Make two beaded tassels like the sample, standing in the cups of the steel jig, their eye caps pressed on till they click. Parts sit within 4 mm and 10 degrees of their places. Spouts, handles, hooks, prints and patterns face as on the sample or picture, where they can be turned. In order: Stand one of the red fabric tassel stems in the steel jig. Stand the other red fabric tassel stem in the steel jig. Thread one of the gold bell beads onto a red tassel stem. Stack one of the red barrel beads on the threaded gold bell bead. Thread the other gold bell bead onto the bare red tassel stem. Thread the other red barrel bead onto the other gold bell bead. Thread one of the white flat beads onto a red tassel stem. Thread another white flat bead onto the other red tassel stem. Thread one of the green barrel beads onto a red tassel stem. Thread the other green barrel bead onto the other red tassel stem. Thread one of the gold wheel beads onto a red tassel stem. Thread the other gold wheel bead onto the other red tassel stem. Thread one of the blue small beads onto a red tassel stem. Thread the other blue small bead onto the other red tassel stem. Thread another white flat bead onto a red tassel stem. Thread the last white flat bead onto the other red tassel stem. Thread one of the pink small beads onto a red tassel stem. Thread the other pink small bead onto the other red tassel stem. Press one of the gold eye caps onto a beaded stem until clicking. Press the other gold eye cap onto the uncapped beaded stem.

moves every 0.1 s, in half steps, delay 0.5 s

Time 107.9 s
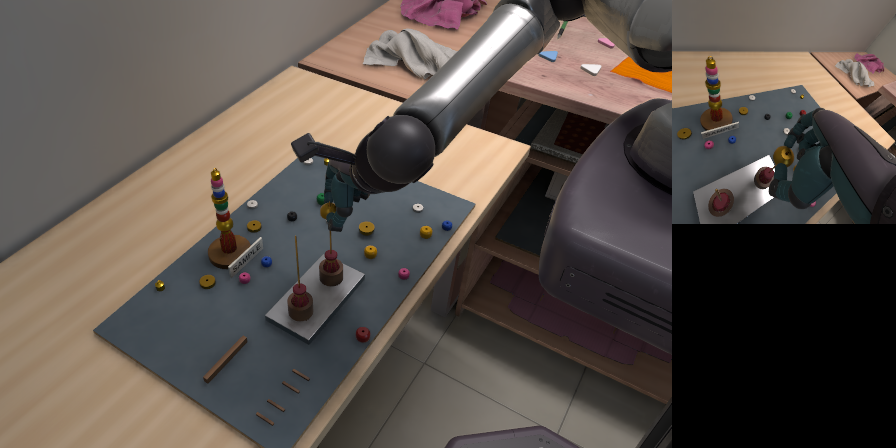C543 R495650411470595497489500599013t517527607i517565608m506545563r490543556l478542551e574578446

R502536499t500504498i501494497
R502520499t500501499i500498499
R502510499t500499500i500501500
Rt500496501i500503500
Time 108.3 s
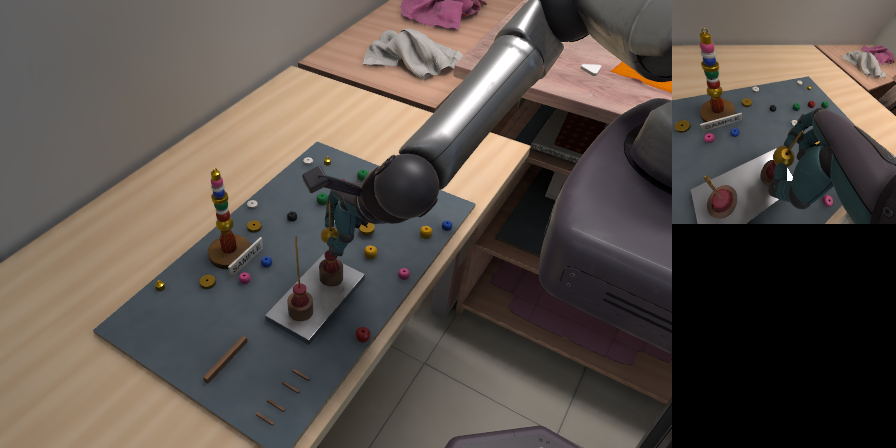C543 R495663411466594496489500599013t517527607i517565608m506545563r490543556l478542551e575585444

R502502499t499494501i499505500
Rt499492501i499508499m500499505r500498504l501498502
Rt499497499i499505499m500498507r500499503l501497503
Rm500498507r500498507l500499504
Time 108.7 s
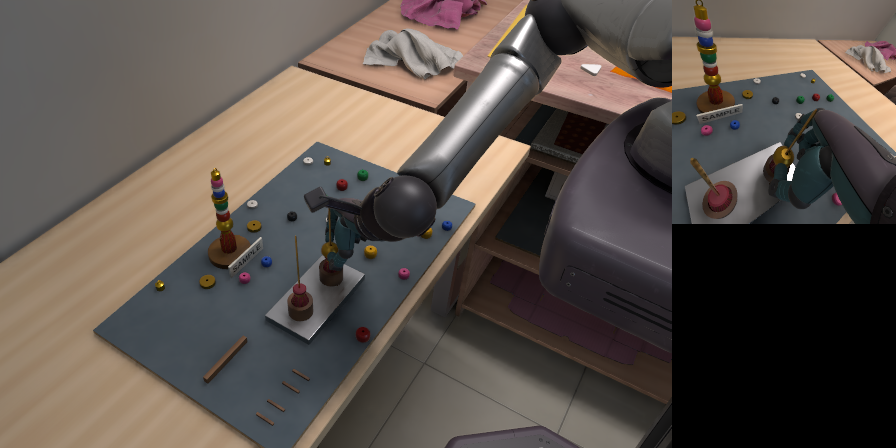C543 R495669411466594496489500599013t517527607i517565608m506545563r490543556l478542551e575587443

Rm500500506r500500504l500499503
R510496499m500500504r500499503
R524492498500498497500m500500503r500500502l500500502
R541494486500496494500m500500502r500500502l500500502
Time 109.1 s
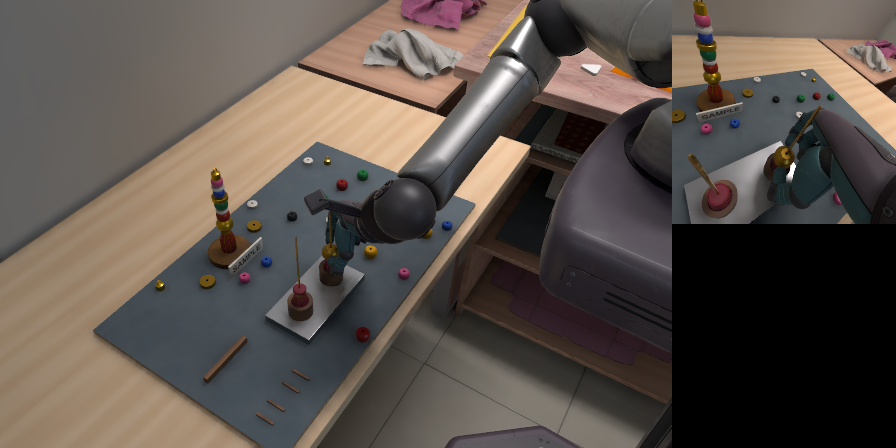C543 R495669411466594496489500599023t517520607i517572608m506545565r490542558l479541552e574587443

R555502466501496492500r500500502e511502501
R557516438501494489500t500502500i500499500r500499502l501500503e478508496
R549530410501494486500t501504499i501496499m500500498r500499500l501500501e430518484
R534540389503492485500t500501500i500499500m499500500r500500501l501500502e384522470
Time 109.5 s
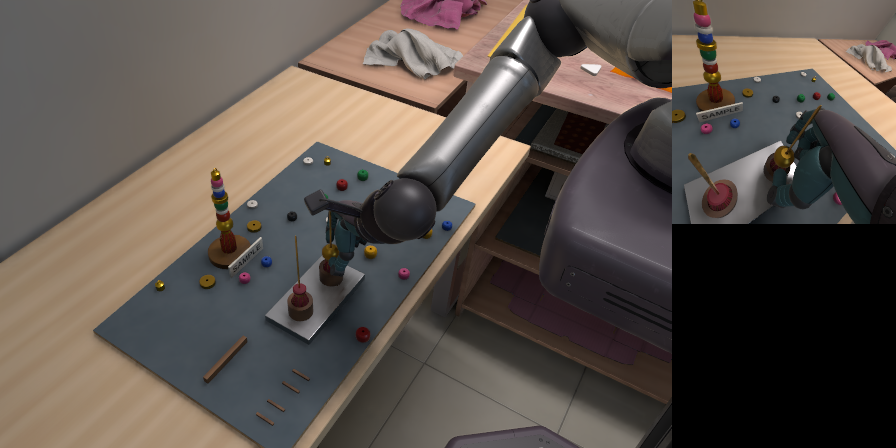C543 R495669411466594496489500599023t516521606i517573607m506544573r490541563l478539556e575587443

R520546382503492485500t500503499i500497499m500500499r500500499l500500499e360526454
R511544396504492486500t500499500i500499500m500500501r500500501l500500501e368526448
R506540424502494487500t500503500i500497500m501500499r500500499l500500499e403524452
R504528452502496490500t500498501i500501501m500500501r500500501l500500501e444522466
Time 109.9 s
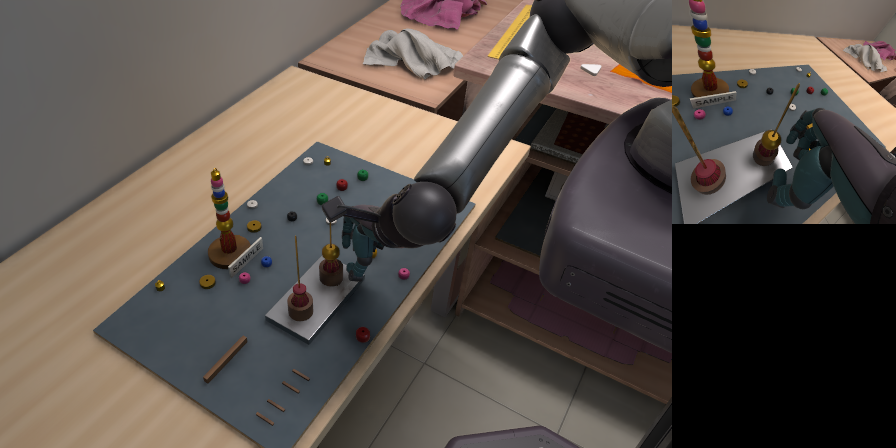C543 R504670404471596496486500599022t516521606i517573607m506544574r490540565l479539558e573587443

R502516477t500500501i500501501
R502506490500498497500
hold
hold
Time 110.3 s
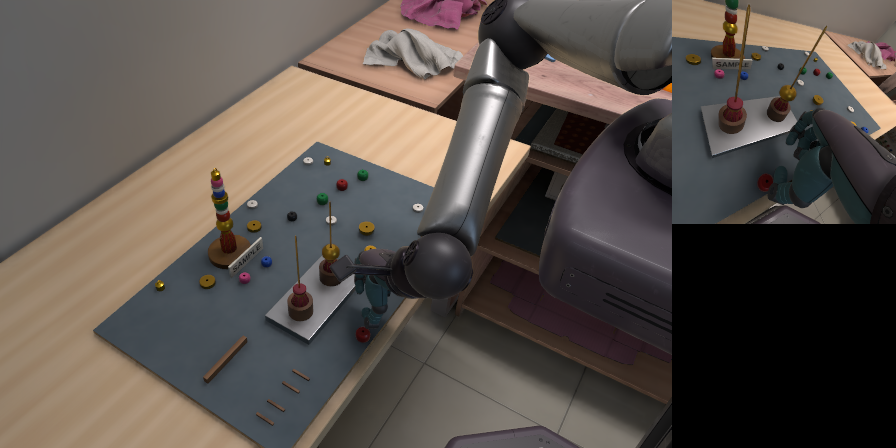C543 R507677387479598496482500598018t516524606i517570607m506544574r490540565l479539559e552591435

hold
hold
hold
R501498502
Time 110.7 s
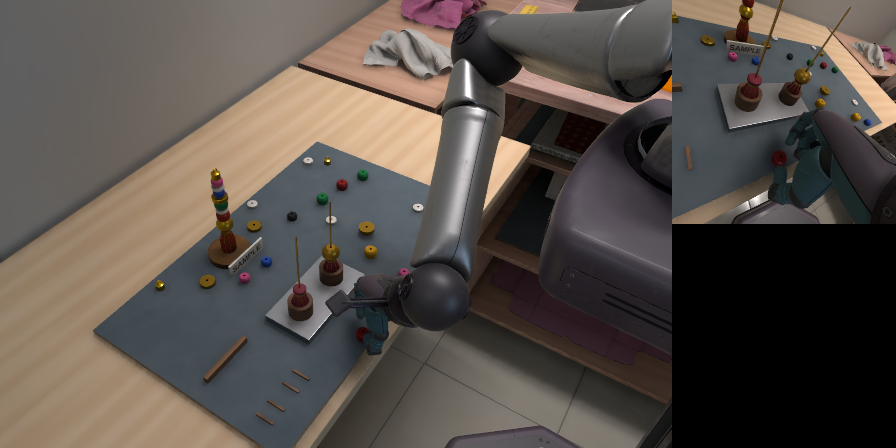C543 R508680382483598497480500598018t516524607i517570608m506544574r490540566l479539559e549593433

hold
hold
R501500502
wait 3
R501510502e493498498
R501522504t501501500e486498493
R501528504t500503499i500497499m500500499r500500499l500500499e486500493
R501526502t501505500i500495500m501500500r499500500l501500500
R500518500m501500500
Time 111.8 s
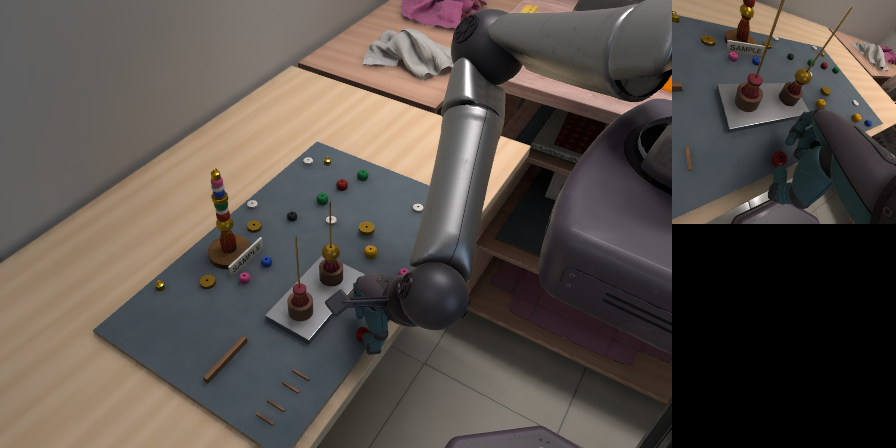C543 R508680383483598497480500598018t516524607i517570608m506544574r490540566l479539559e549593433

R502510499i501496501m500500501r500500501l500500501
Ri500495500
R503502500t500501500i501495500
Rt500500499i500499500
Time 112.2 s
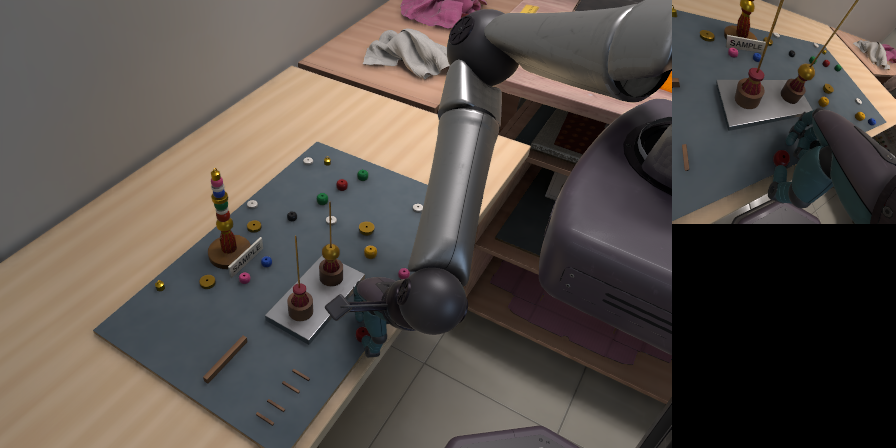C543 R507684383483598497480500598016t517525606i517569607m506544574r490540565l478539559e547593432

Ri500499499m500500499r500500499l501500499
Rt500503498i500497498m500500497r500500497l501500497
Rt500505498i501495497
R501490502m500500497r500500497
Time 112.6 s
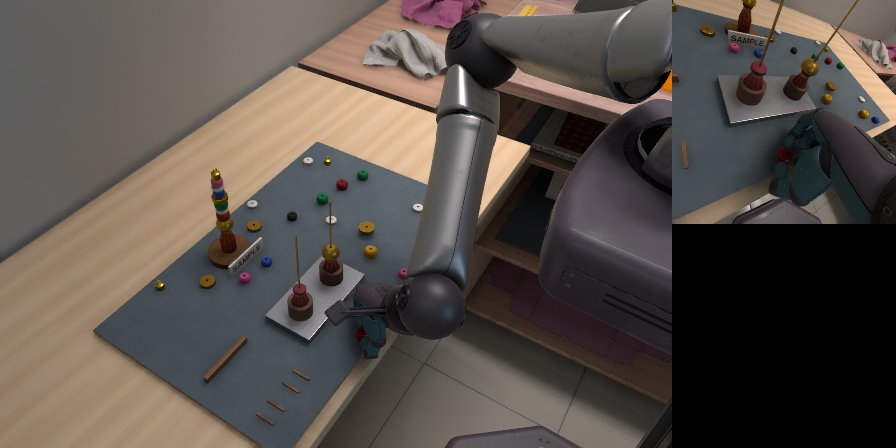C543 R507686383483598497480500598010t518528607i518563608m506543574r490540566l478539560e547593432

R500472503t500505499i501493498m500500497r500500497l501500497
R500444513m500500497
R501410528m500500497r500500497e522438534
R498388547m500500497r500500497l500500498e535410549
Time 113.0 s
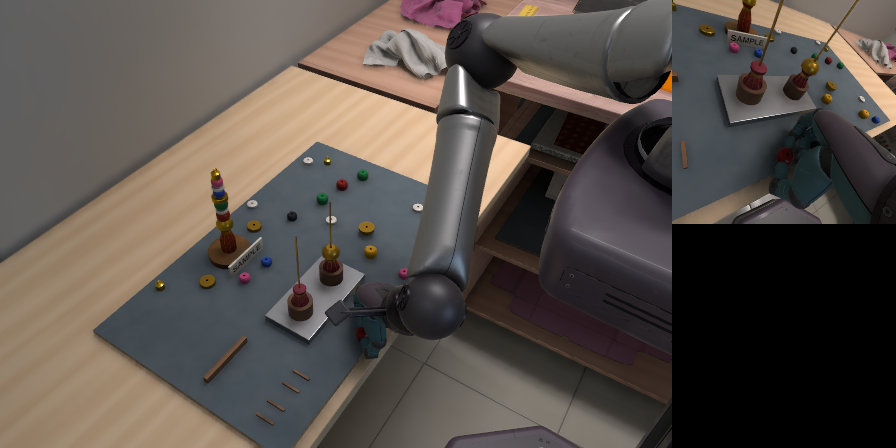C543 R507686383483598497480500598009t518530606i518563607m506544572r490540564l479539558e547593432

R497376564e550396552
R492374573m500500497r500501497l500500498e560384551
R487376580e570382545
R481380582m500500497l500501498e573382535
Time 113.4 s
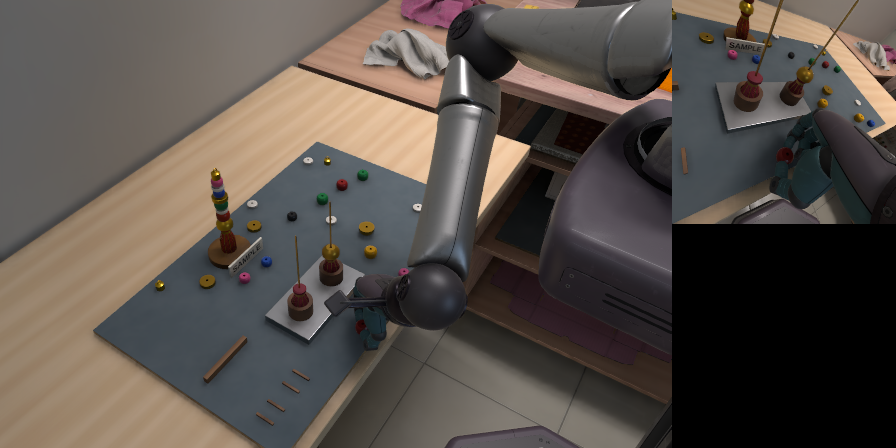C543 R507678385483598496480500598008t517530607i518562608m506544569r490540561l479539555e548588435

R474386583
R470404576m500501498r499501499
R472432559
R479462540m500501499r499501499l500501500
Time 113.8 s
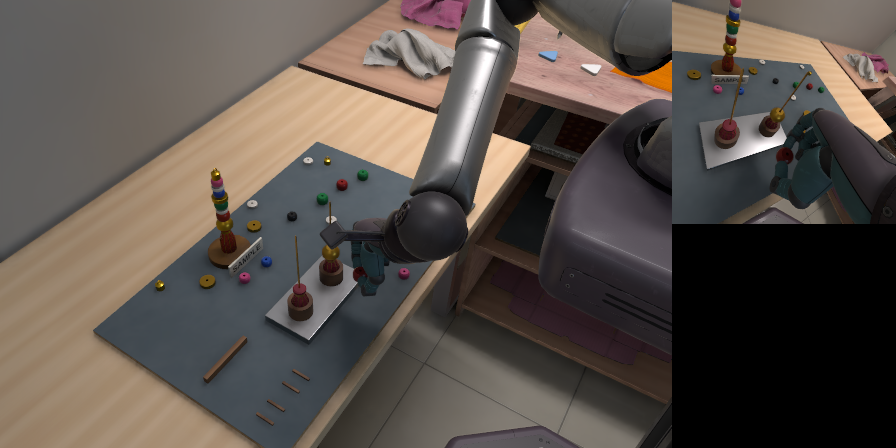C543 R505658397483598496480500598008t517530607i518562608m506544565r491541558l479539553e557570443

R487482522
hold
Rr500502499
hold
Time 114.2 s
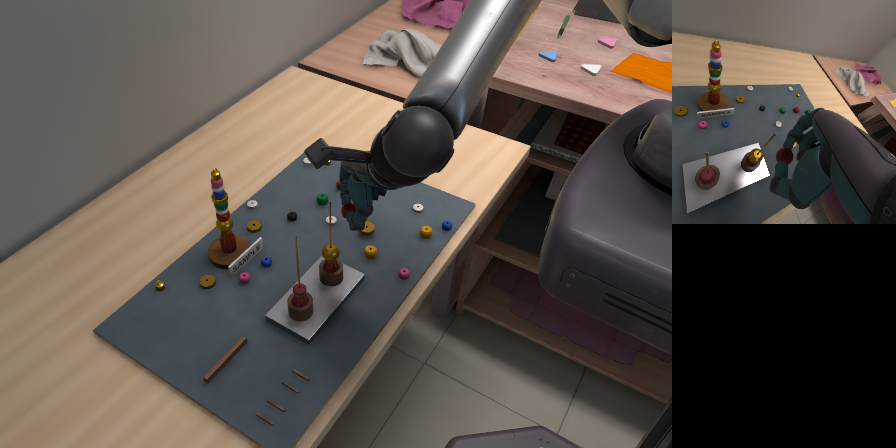C543 R501642409483598496480500598008t517530607i518562608m506544563r490541557l479540551e567553446

R502500499
hold
hold
hold
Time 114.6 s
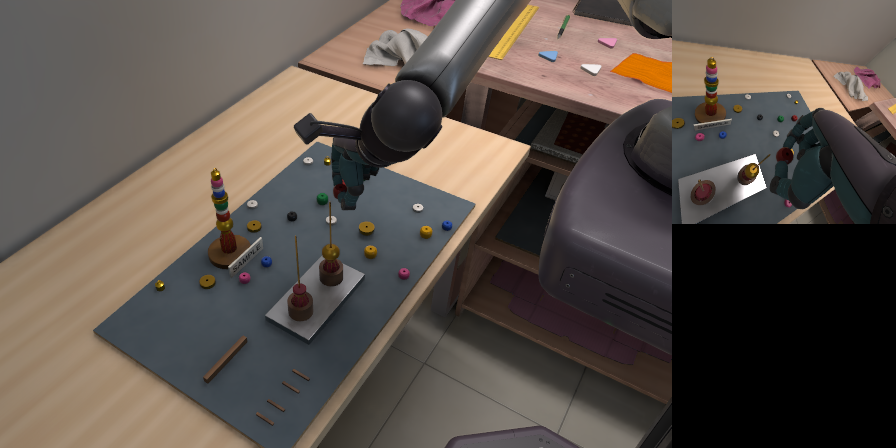C543 R499640412483598496480500598009t517530607i518562608m506545562r490543556l478541551e568551446

R502500496e501508502
hold
hold
R502500499
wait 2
R493500498
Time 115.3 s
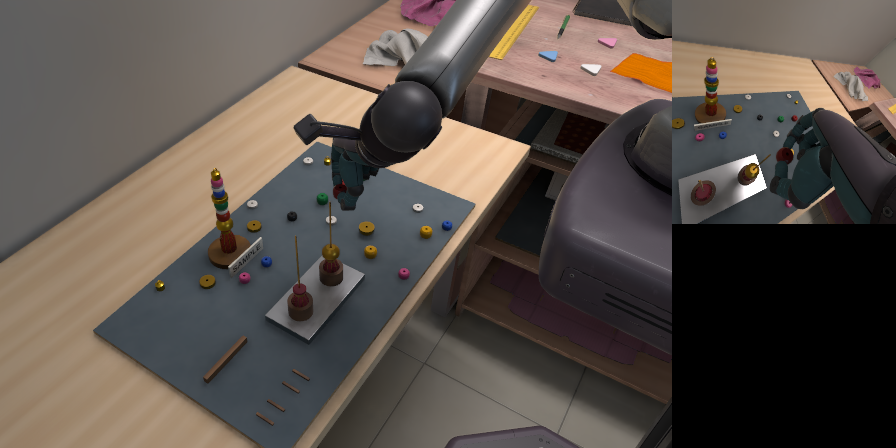C543 R499640412483598496480500598009t517530607i518562608m506545562r490543556l478541551e568552446

R485500495
R479502494
R481504493
R489506496
R495508497
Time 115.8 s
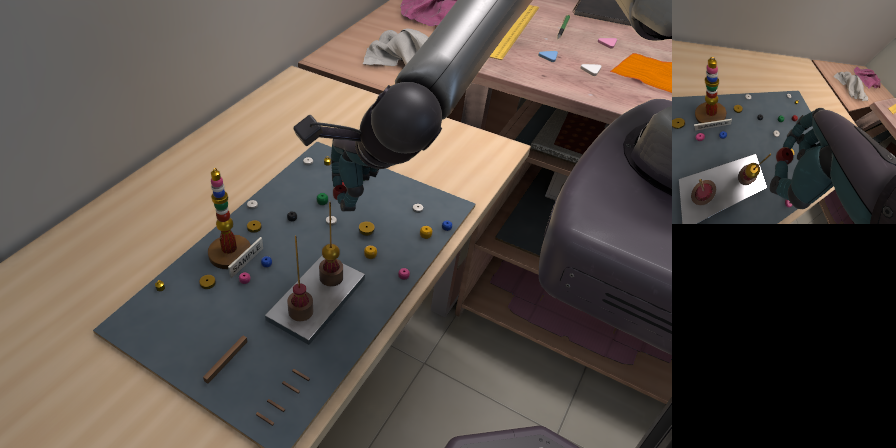C543 R499640412483598497480500598009t517530607i518562608m506545562r490543556l478541551e568552446

R499510498
R502514499
R502528499500500506500
R503542500498500513500e512540505
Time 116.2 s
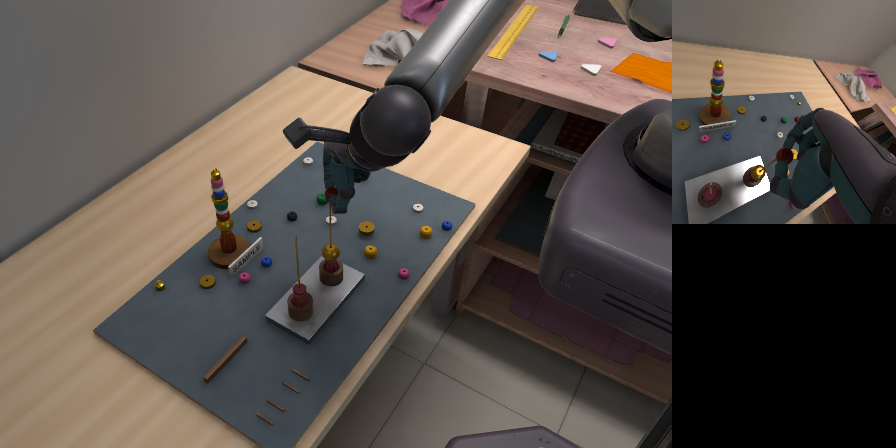C543 R495641411483598496480500598009t517530607i518562608m506545562r490543556l478541551e565553446

R503556500497500518500
R503562500496500522500
R502566499496500522500
R503564497496500520500e521558500
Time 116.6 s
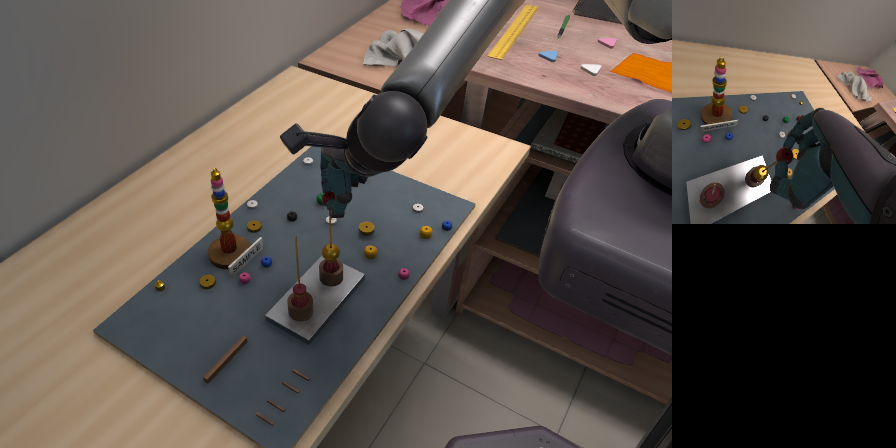C543 R495643411482598496480500598009t517530607i518562608m506545562r490543556l478541551e564554446

R503560497e511552498
R503554497e505546496
R502542499
R502530499t501504498i501495497
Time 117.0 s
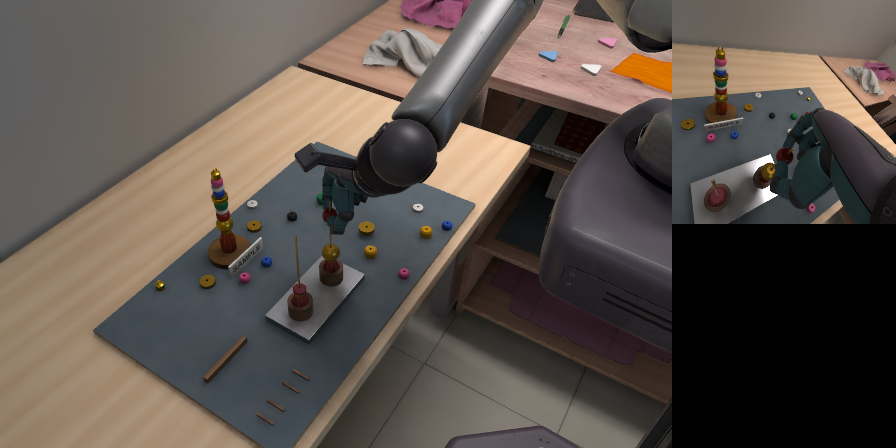C543 R495653411472596494480500598009t517530607i518562608m506545562r490543556l478541551e567563446

R502516499t500501499i500498499
R502508499t500499500i500501500
Rt499496501i499503500
Rt499494501i499505500
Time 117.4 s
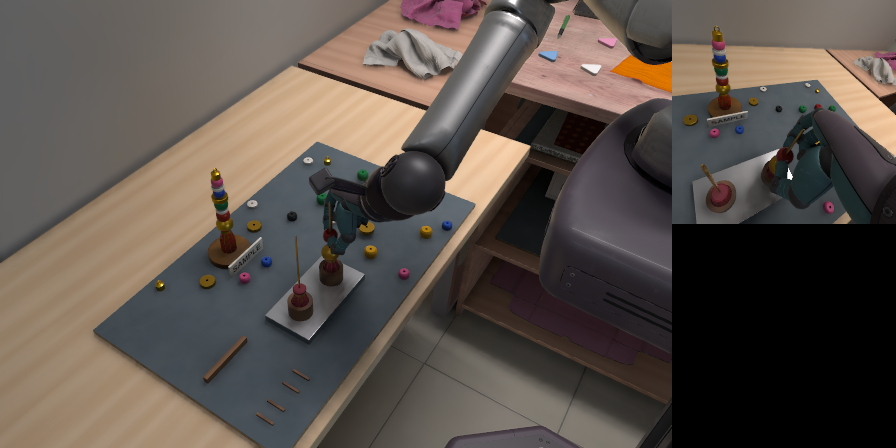C543 R495662411467594493480500598009t517530607i518562608m506545562r490543556l478541551e569570446

Rt499493500i499507500m500499505r500498504l500499502
Rt500497499m500499506r500499503l501498505
Ri500502499m500501507r500498507l500499504
Rm500500506r500499504
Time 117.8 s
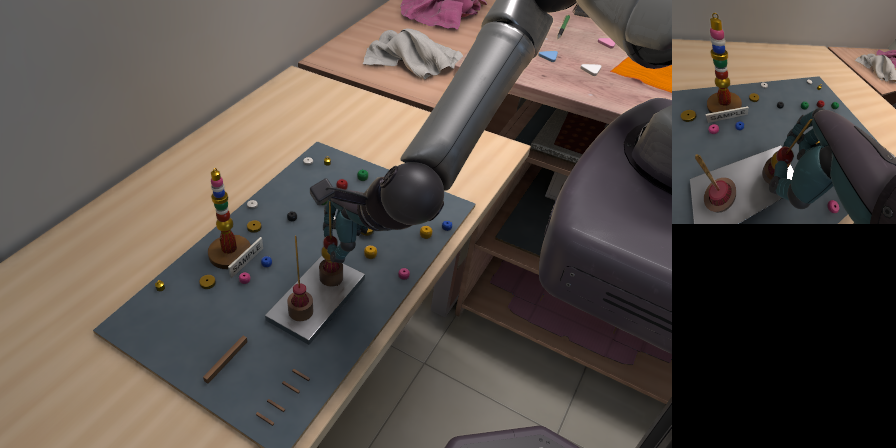C543 R495665411467594493480500598010t518529607i518564608m506545562r490543556l478541551e568572446

Rm500500505l500500502
Rm500499504r500500502
Rr500500502
R501498502r500500502l501500502
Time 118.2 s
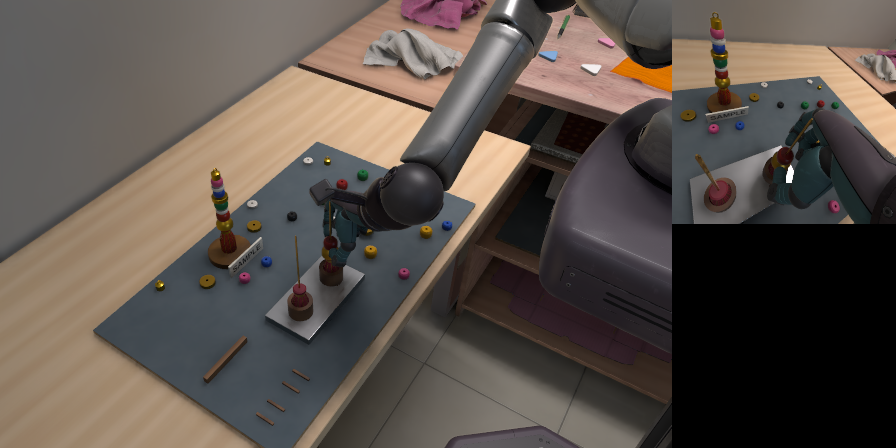C543 R495665411467594493480500598019t517523607i517571608m506544568r490542560l478540555e568573446

Rr500500502
hold
R502498499r500499501l500500501
Rr500499501
hold
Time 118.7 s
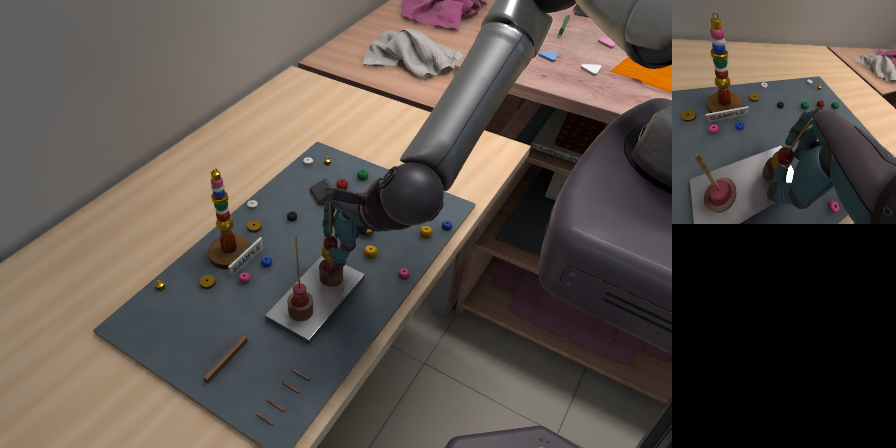C543 R495665411467594493480500598018t517524606i517570607m506544574r490541564l478539557e568573446

R504498499498496501500
R510496502500492503500
R518496508498482504500
R526494515498470507500
R534496524497460508500t499497500i499503500
R536500532498454510500
R537506540495452510500
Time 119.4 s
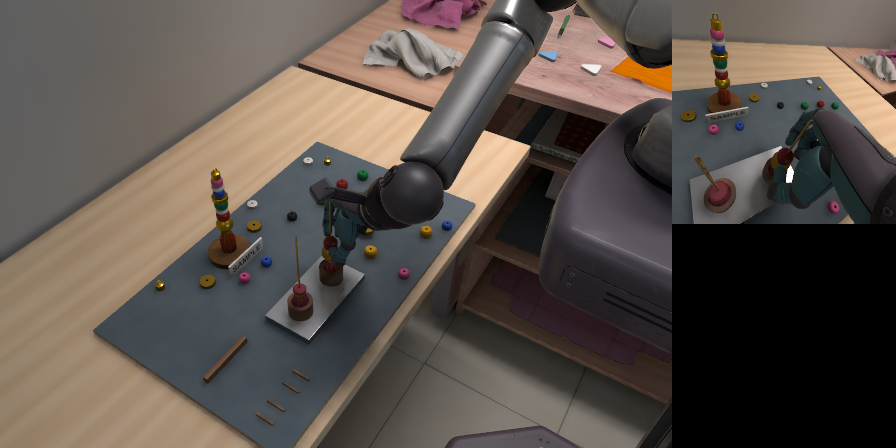C543 R495665411467594493479500598018t517524606i517570607m506544574r490540566l478539559e569572446

R534512545495450510500i500501500e596460501
R532516549494450508500e600476496
R530520553494450508500e597494493
R528524557494450508500
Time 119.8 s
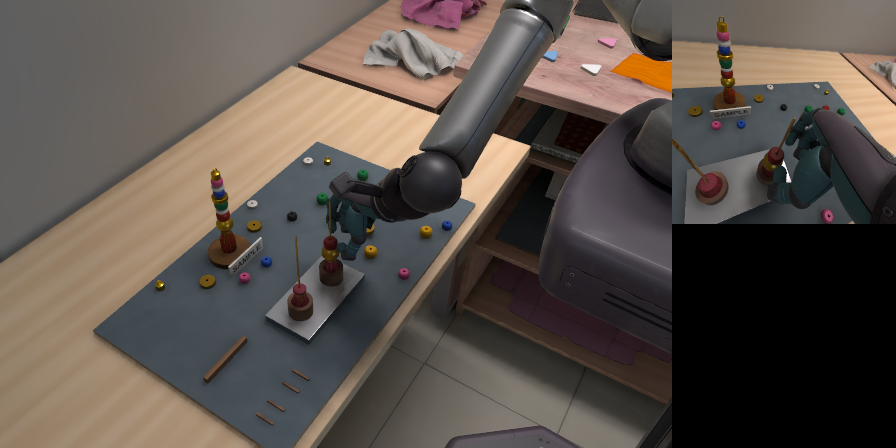C543 R498664413465593487466500594019t517523606i517570607m506544574r490540566l478539559e576566448

R526528557492450507500
R523530557492450507500
R521532555491452505500
R519532552491452505500
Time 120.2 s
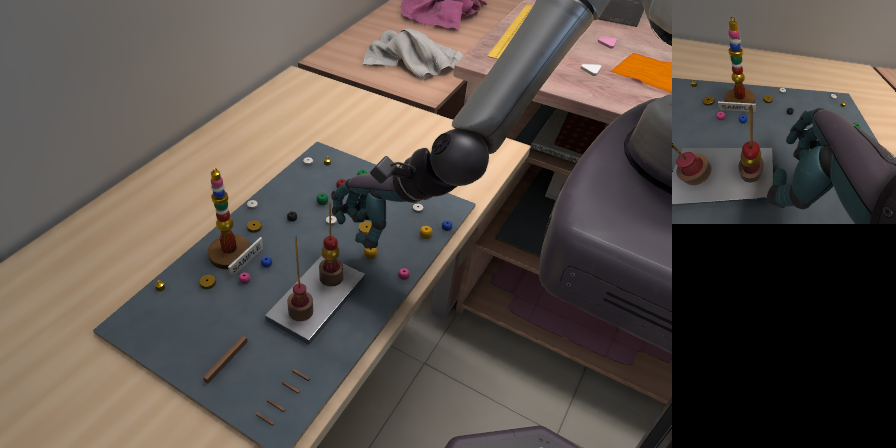C543 R503666421466590473438500579023t516521606i517573607m506544574r490540566l478539559e594559448

R516532547490452504500
R513532539490452504500
R511532531490452504500
R507528518490458504500
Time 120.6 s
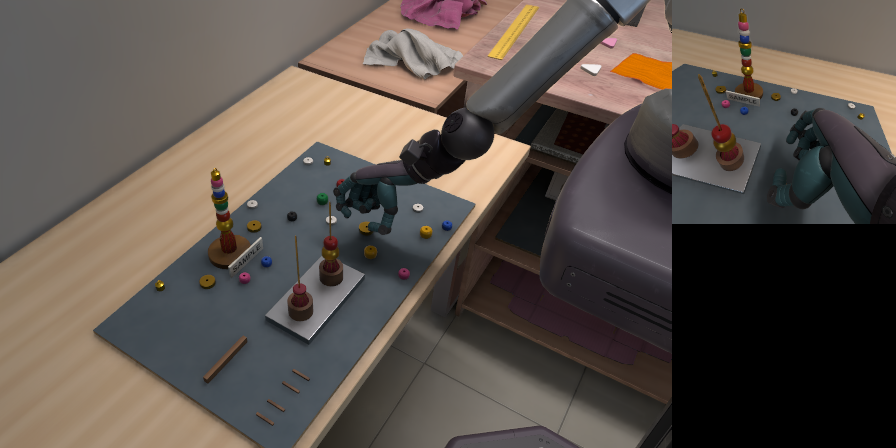C543 R507671430472587461419500558023t516521606i517573607m506544574r490540566l478539559e609566445

R505520509491466502500
R504512502494478502500
R502506499
hold
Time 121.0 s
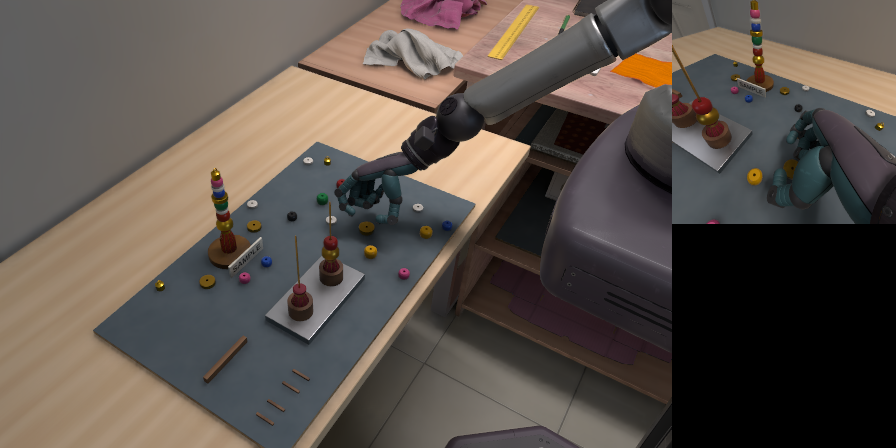C543 R510676438482585450406500534023t516521606i517573607m506544574r490540566l478539559e613581441

hold
hold
hold
hold
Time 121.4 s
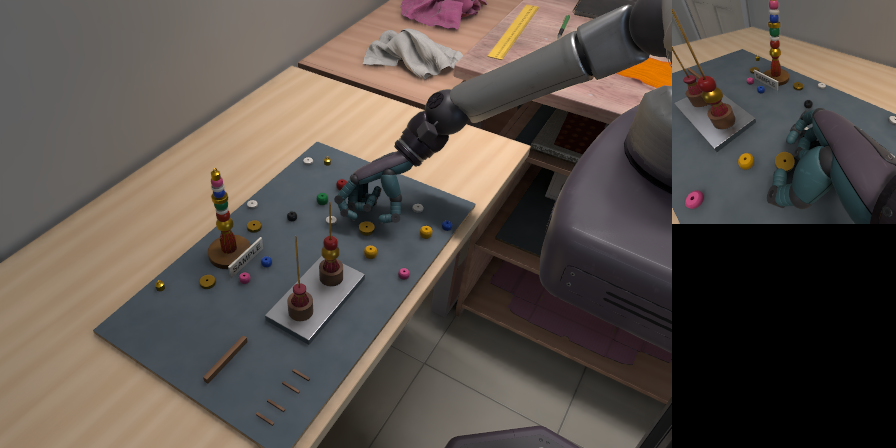C543 R511680439491582443401500516023t516521606i517573607m506544574r490540566l478539559e609587440

R499498498
hold
R499500498
hold
R500500497
hold
R500498497
R500500497
R499510498
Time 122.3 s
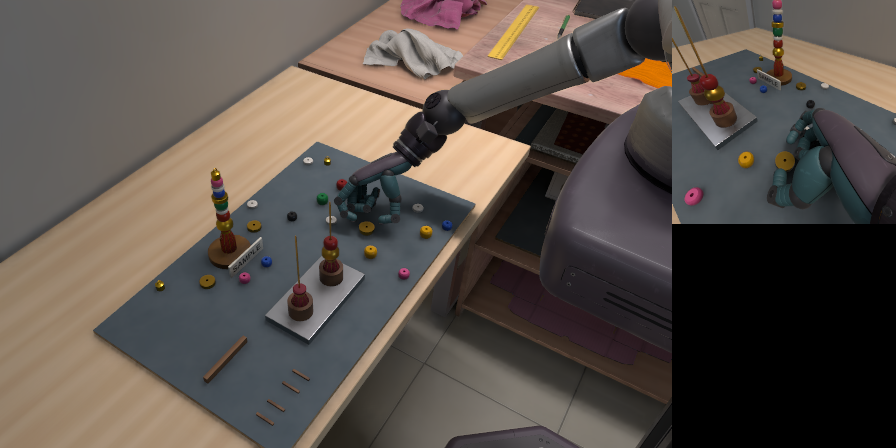C543 R511680439491582443401500515023t516521606i517573607m506544574r490540566l478539559e608587440

R499522498
R497530497t500503499i500497499r500500499
R499528498t500501500i500499500r500501500
R500518497t500503500i500497500r500500499
Rt500499501i500500501r500500501
Rt500502500i500498500r500500499
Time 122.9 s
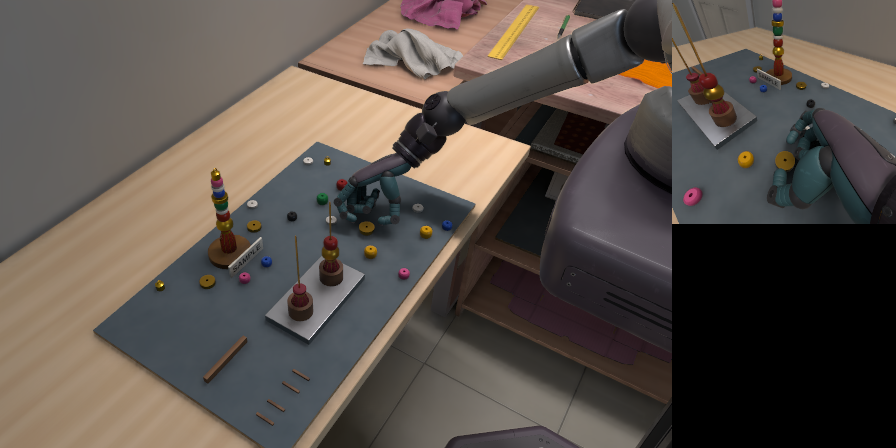C543 R510682439491582443401500515023t516521606i517573607m506544574r490540566l478539559e608589440

Rt501503500i501496500r500500501
Rt501504500i501495500
R499500498t501504500i501495500
Ri500495500
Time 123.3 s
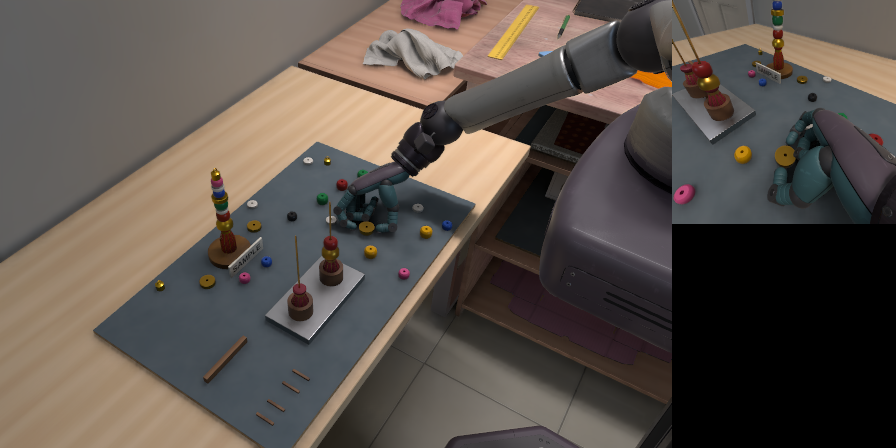C543 R510685439491582443401500515019t516523606i517571607m506544574r490540566l478539559e607591439

Rt500499499i500499499
Rt500502498i500497498m500500499r500500498l501500499
Rt500505498i501495497m500500497r500500497l501500497
Rt500506498
